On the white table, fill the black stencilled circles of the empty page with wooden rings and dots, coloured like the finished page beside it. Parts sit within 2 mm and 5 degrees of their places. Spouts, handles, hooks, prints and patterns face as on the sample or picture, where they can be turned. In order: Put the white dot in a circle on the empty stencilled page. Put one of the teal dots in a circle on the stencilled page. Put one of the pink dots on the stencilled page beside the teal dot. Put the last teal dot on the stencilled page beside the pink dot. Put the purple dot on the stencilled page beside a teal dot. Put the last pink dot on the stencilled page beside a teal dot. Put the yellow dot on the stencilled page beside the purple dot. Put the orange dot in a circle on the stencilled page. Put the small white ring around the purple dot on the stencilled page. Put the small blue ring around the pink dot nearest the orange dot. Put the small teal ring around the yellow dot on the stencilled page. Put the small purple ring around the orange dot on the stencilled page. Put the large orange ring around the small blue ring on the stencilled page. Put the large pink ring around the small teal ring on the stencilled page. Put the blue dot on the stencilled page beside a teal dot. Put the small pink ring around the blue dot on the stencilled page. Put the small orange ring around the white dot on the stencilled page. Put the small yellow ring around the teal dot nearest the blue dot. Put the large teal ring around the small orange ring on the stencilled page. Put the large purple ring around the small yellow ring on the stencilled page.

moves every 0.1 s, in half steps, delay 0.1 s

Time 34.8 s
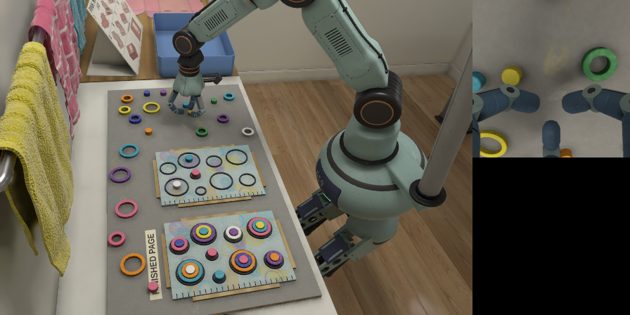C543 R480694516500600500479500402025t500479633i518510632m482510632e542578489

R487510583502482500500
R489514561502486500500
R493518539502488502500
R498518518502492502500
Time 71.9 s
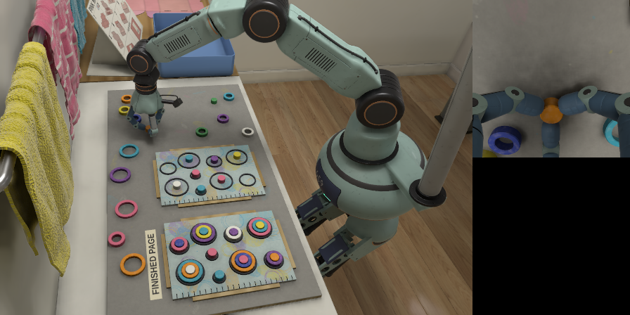C543 R453699495500600500444500417017t500484631i515508632m485508632e528594480

R557458465
R576470453
R586486448
R588496446
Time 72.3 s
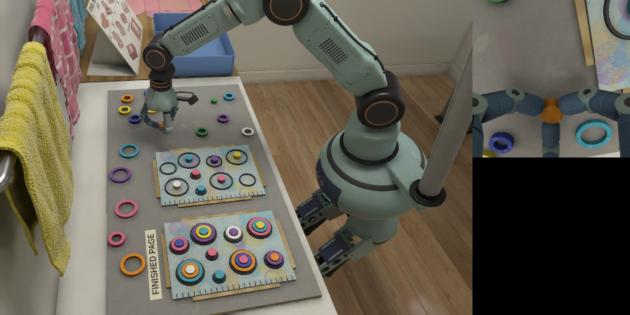C543 R467693486500600500444500417017t500484632i515508632m485508632e539580475

R592500444
R590500444
R588500446
R588500446
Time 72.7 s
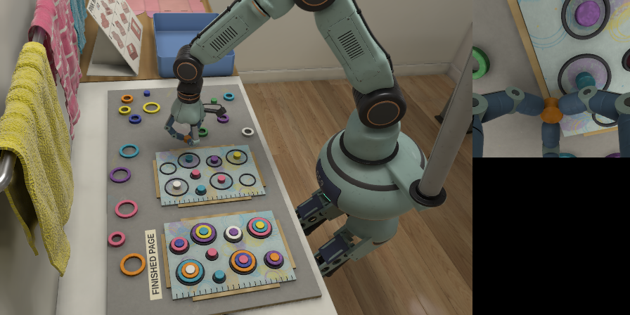C543 R487692474500600501444500417017t500484632i515508632m485508632e550569469

R588500446
R592500446
R588500446
R588500446
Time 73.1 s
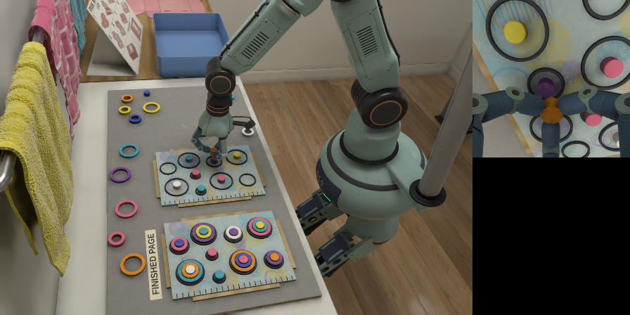C543 R506693462500600501444500417017t500484632i515508632m485508632e562562465

R586502448
R578506453
R563510460498500498500
R542516472
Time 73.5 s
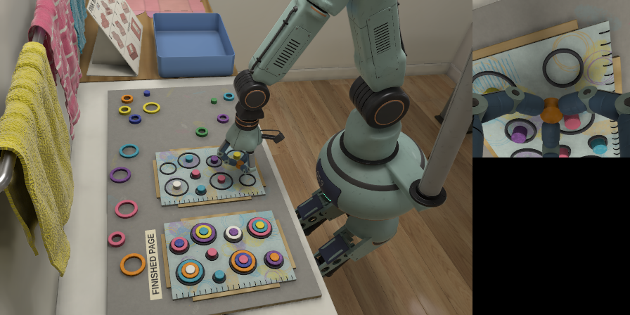C543 R523694451500600501445500417017t500484632i515508632m485508632e570558463

R521518486
R510512495
hold
R500500500
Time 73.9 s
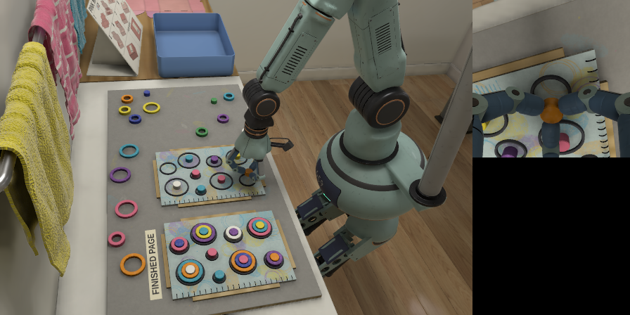C543 R526696449500600500444500417017t500484632i515508632m485508632e569558462

hold
R498502500
R500510500
R500518502
R500522502
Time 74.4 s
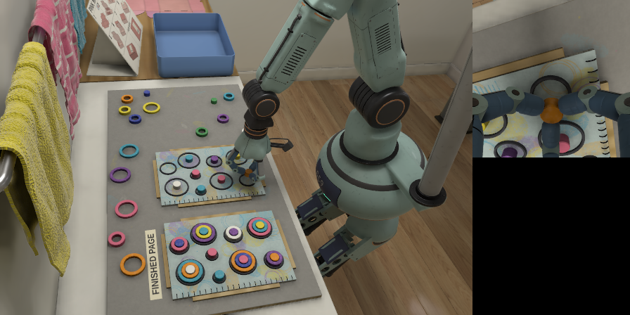C543 R526698449500600500444500417017t500484632i515508632m485508632e567559461

R500522500
R500518500
R500512500
hold
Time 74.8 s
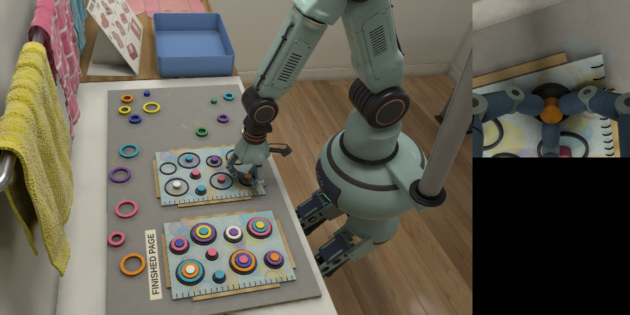C543 R526702450501600500444500417017t500484632i515508632m485508632e564561460

hold
hold
Rt500502499i496498498m503498499
Rt500501500i499499500m501499500
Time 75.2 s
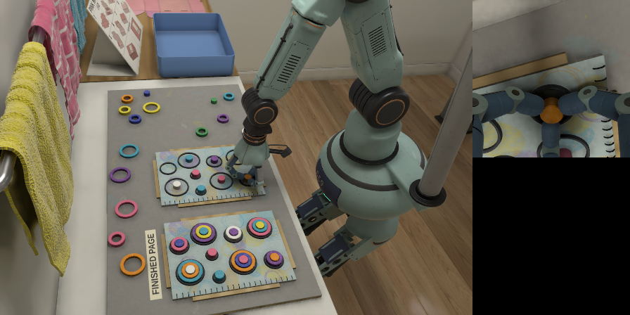C543 R526702450500600500444500417017t500484632i515508632m485508632e564561460

Rt500499500i501501500m499501500
Rt500497500i503502500m497502500
R500500500t500495500i505503500m496503500
Rt500488500i510506500m490506500
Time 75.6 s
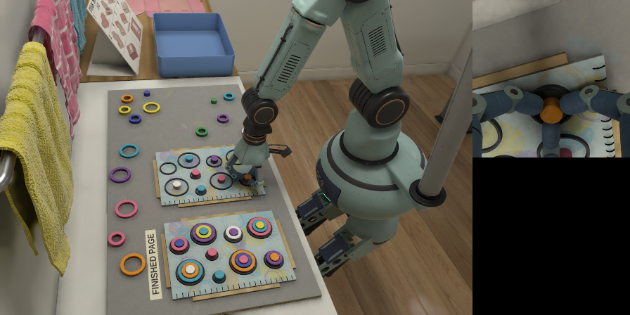C543 R526702450500600500444500417023t500481632i517509632m483510632e564561460

Rt500490500i508505500m493504500
Rt500494500i505503500m495503500
hold
hold
hold
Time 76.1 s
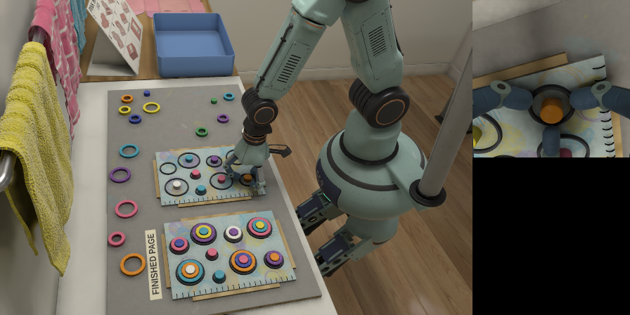C543 R526702450500600500444500417040t500472632i524514632m476514632e564561460

hold
R500498500
R500488500
R500476504
R502466522
R502464546
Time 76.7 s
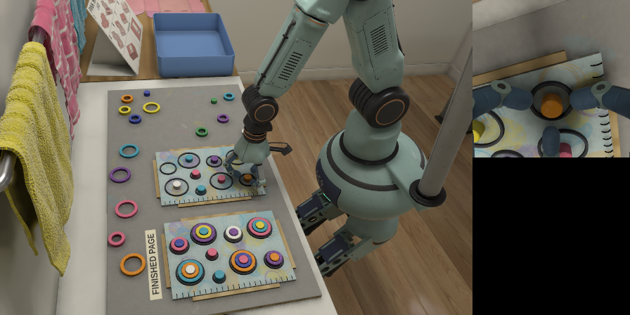C543 R526699450500600500445500417040t500472632i524514632m476514632e568559462

R502474574
R502486596
R503494610
R506498612502500500500
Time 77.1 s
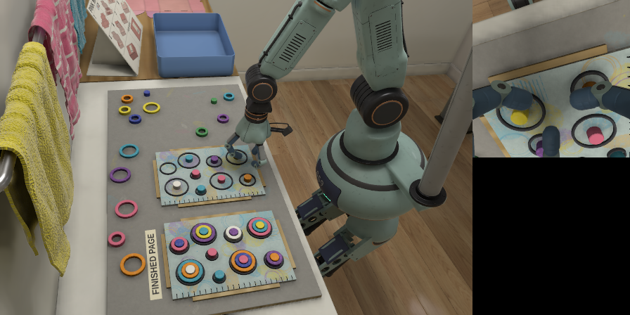C543 R527693468500600499445499417040t500472632i524514632m476514632e573556468

R506502612
R505504610
R505508600
R503512584504500500500
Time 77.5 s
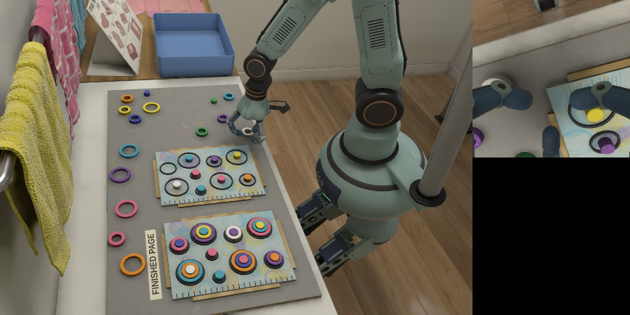C543 R528694491500600498445499417040t500472632i524514632m476514632e570557475

R501520558
R501522534
R501514514
hold
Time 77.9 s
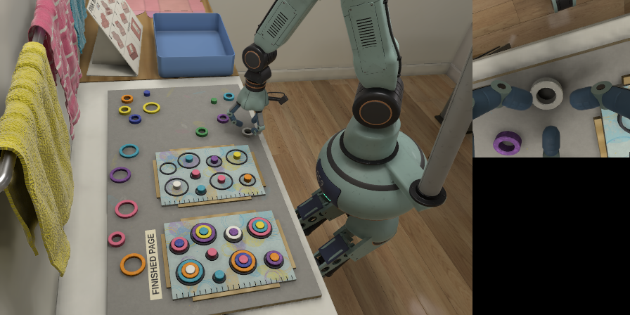C543 R528697502500600499445500417040t500472632i524514632m476514632e566560479

R500502500
hold
hold
R498508500
